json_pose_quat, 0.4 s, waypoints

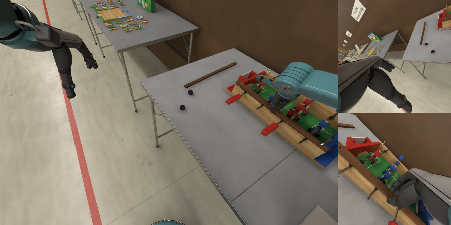R 598 -388 93, -2 -1 -100, 60 -80 0, 13, tips 15 30 124, 22 58 125, 4 59 125. L 448 244 319, -3 0 -100, -100 0 3, 96, tips 15 12 123, 21 -106 124, 4 -106 125. Base. Camera 161 6 554, 63 5 -77, 8 -100 0
{"right": {"position": [0.598, -0.388, 0.093], "rotation": [0.002, 0.949, 0.314, -0.010], "gripper": 0.013, "thumb": [0.015, 0.030, 0.124], "index": [0.022, 0.058, 0.125], "middle": [0.004, 0.059, 0.125]}, "left": {"position": [0.448, 0.244, 0.319], "rotation": [0.009, 0.707, -0.707, -0.009], "gripper": 0.096, "thumb": [0.015, 0.012, 0.123], "index": [0.021, -0.106, 0.124], "middle": [0.004, -0.106, 0.125]}, "base": [0.000, 0.000, 0.000]}

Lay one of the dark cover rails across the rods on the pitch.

{"right": {"position": [0.598, -0.388, 0.085], "gripper": 0.001, "thumb": [0.015, 0.044, 0.120], "index": [0.021, 0.050, 0.122], "middle": [0.004, 0.053, 0.124]}}
